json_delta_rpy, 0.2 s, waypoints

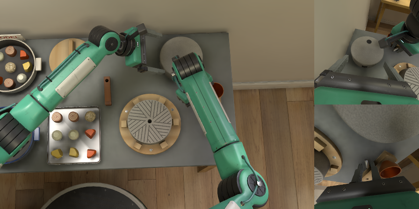R 597 -301 30, -22 -30 -93, 80 -59 0, 25. L 713 -142 92, 20 -72 -67, -96 -27 1, 110. Base. Camera 278 -224 1348, 21 4 -98, 20 -98 0

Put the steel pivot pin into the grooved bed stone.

{"right": {"position": {"x": 0.0, "y": 0.0, "z": -18.0}, "rotation": {"roll": 0.1, "pitch": 0.0, "yaw": -0.2}}, "left": {"position": {"x": -0.5, "y": 0.3, "z": 0.1}, "rotation": {"roll": 0.0, "pitch": -0.2, "yaw": -0.1}}, "base": {"forward": -0.4, "left": -0.2, "turn_left": 0.0}}
